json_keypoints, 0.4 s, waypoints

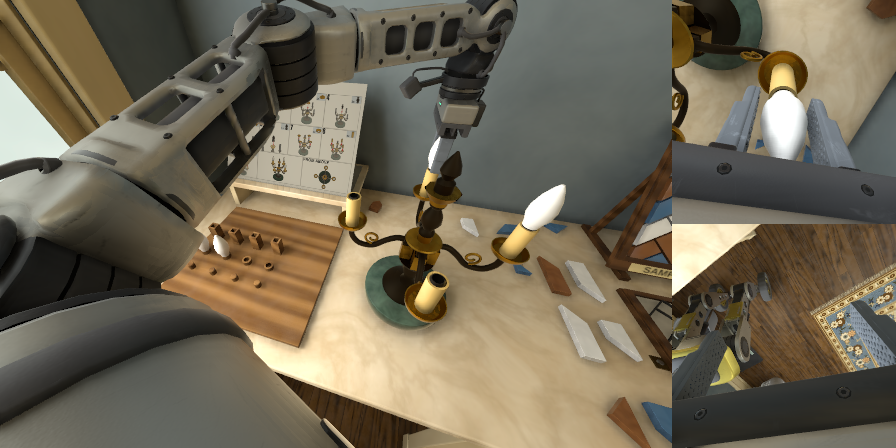R 250 -390 441, 0 0 -100, 0 -100 0, 110. L 567 135 287, 1 0 -100, 92 39 1, 42. Base. Head 36 44. Camera 106 49 511, 58 43 -69, 59 -80 0
{"right": {"points": [250.1, -389.8, 561.0, 250.4, -324.8, 441.0, 250.2, -454.8, 441.0]}, "left": {"points": [566.3, 134.3, 406.9, 595.6, 147.0, 287.2, 538.7, 122.8, 286.7]}, "base": [0.0, 0.0, 0.000], "head": [0.637, 0.762]}

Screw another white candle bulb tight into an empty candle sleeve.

{"right": {"points": [250.2, -389.9, 560.9, 250.4, -324.9, 440.9, 250.2, -454.9, 440.9]}, "left": {"points": [566.0, 135.0, 407.0, 589.4, 143.5, 287.2, 544.3, 127.4, 286.8]}}
